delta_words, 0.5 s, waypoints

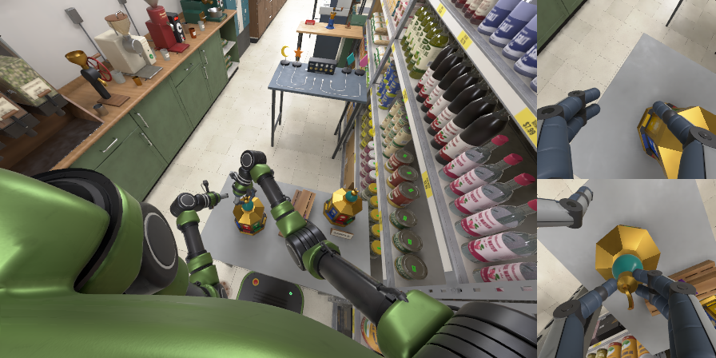R -104 743 368, 0 100 0, 70 0 72, 19, tips 0 -20 145, 12 16 146, -12 18 146. L -262 795 405, -9 85 52, 98 -2 20, 69, tips 0 44 145, 12 -43 147, -12 -43 146. Base. Camera 1006, 0 84 54, 100 0 0

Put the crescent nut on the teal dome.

R down 2 near 1 close 1t500501500i500499499m500501500 L right 0 open 1i500499500m500500500 B500500500
